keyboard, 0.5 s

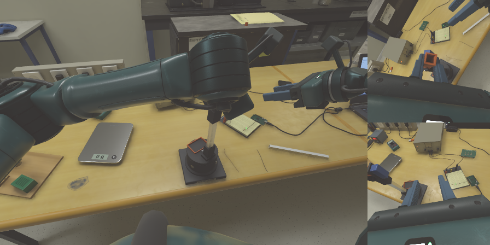R 244 266 399, -52 57 64, 78 0 63, 43. L 99 219 333, 29 61 74, 46 59 -67, 21. Base. Head -9 43. Camera 1339, 0 68 73, 100 0 0

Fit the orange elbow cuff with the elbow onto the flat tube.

L> f10 x21
